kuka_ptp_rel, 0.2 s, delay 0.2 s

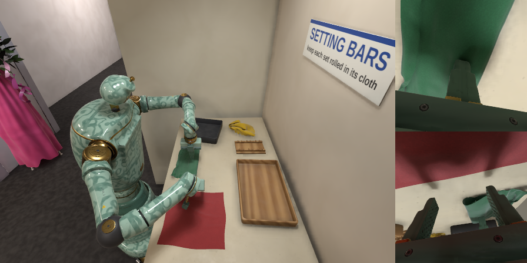R joints 78 62 -68 109 130 -79 -27, 488 -196 37, 0 62 -79, -100 2 1, 70. L joints 102 16 -91 100 -125 108 140, 463 15 30, -2 0 -100, 100 -1 -2, 0. Torso joints 226. Base. Camera 577 -816 786, -7 82 -57, 100 5 -5

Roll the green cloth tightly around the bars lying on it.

L: PTP_REL {A1 -0.13, A2 0.02, A3 -0.07, A4 -0.09, A5 -0.08, A6 -0.13, A7 -0.04}
L: GRIP(2.5)
